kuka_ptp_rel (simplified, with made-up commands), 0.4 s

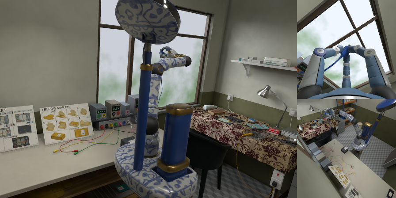R joints 31 22 -56 73 -62 -88 154, 461 -394 733, 98 9 17, -1 -87 48, 15, tips 0 -17 145, 11 7 144, -14 8 144. Torso joints 528. Base. Camera -878 784 818, 75 -61 -26, -61 -79 9

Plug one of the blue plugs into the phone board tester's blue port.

PTP_REL {A1 0.34, A2 -0.28, A3 -0.21, A4 2.18, A5 -1.11, A6 -1.56, A7 -1.62}
GRIP(0.1)
